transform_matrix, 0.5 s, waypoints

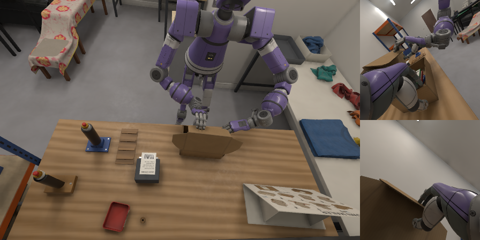R 495 -52 185, 97 0 -23, 23 -1 97, 44, tips 15 23 124, 21 81 124, 4 82 125, -11 79 120. L 443 131 88, 5 -27 -96, -15 95 -28, 40, tips 15 -19 124, 21 -75 125, 4 -75 126, -12 -75 122. Base. Camera 924 -243 937, -53 9 -84, -3 99 12
right matrix: 0.004 0.229 0.973 0.495 1.000 -0.005 -0.003 -0.052 0.004 0.973 -0.229 0.185; gripper: 0.044; thumb: 0.015 0.023 0.124; index: 0.021 0.081 0.124; middle: 0.004 0.082 0.125; ring: -0.011 0.079 0.120
left matrix: -0.987 -0.154 0.053 0.443 -0.162 0.949 -0.271 0.131 -0.008 -0.276 -0.961 0.088; gripper: 0.040; thumb: 0.015 -0.019 0.124; index: 0.021 -0.075 0.125; middle: 0.004 -0.075 0.126; ring: -0.012 -0.075 0.122
base: 0.000 0.000 0.000

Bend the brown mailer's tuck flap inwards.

right matrix: 0.006 0.272 0.962 0.498 1.000 -0.005 -0.004 -0.053 0.004 0.962 -0.272 0.177; gripper: 0.032; thumb: 0.015 0.022 0.124; index: 0.021 0.070 0.125; middle: 0.004 0.068 0.124; ring: -0.012 0.073 0.121
left matrix: -0.987 -0.157 0.044 0.442 -0.162 0.953 -0.256 0.131 -0.001 -0.260 -0.966 0.081; gripper: 0.041; thumb: 0.015 -0.019 0.125; index: 0.021 -0.074 0.126; middle: 0.004 -0.078 0.128
